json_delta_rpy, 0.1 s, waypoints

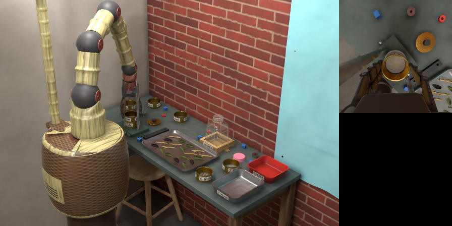R 470 245 855, 0 1 -100, 75 -66 0, 79. Base. Camera -989 -1632 2046, 61 65 -45, 73 -68 0

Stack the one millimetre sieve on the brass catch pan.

{"arm": {"position": {"x": -0.6, "y": -0.4, "z": -0.6}, "rotation": {"roll": -0.7, "pitch": -0.2, "yaw": -0.1}, "grip": 0.70}, "base": {"forward": 0.3, "left": -0.1, "turn_left": 0.0}}
